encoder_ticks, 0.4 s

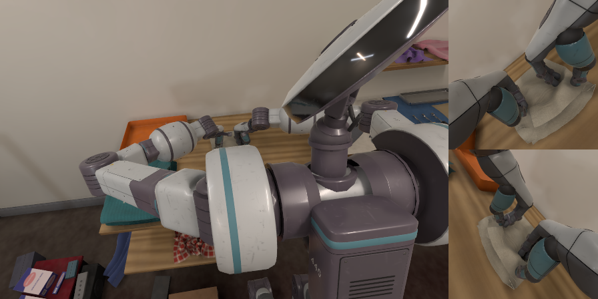R joints 93 28 -90 102 39 -62 55, 703 75 802, -2 -2 -100, 88 47 -3, 24, tips 20 29 154, 30 73 155, 6 74 155. L joints 86 55 -82 109 39 -55 54, 717 199 799, 0 0 -100, -98 22 0, 0, tips 22 -56 148, 28 -67 152, 7 -66 151. Torso joints 454. Base. Camera -178 213 1660, 71 -3 -71, -11 -99 -6
3108,2371,1024,3210,2496,1347,2679,24,20,29,154,30,73,155,6,74,155,3025,2671,1118,3289,2493,1423,2663,0,22,-56,148,28,-67,152,7,-66,151,454,0,0,2048

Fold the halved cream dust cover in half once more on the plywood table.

3106,2368,1024,3201,2492,1355,2677,3,21,31,154,30,63,155,6,64,154,3025,2665,1117,3279,2495,1424,2660,0,26,-80,137,29,-48,144,6,-59,148,453,0,0,2048
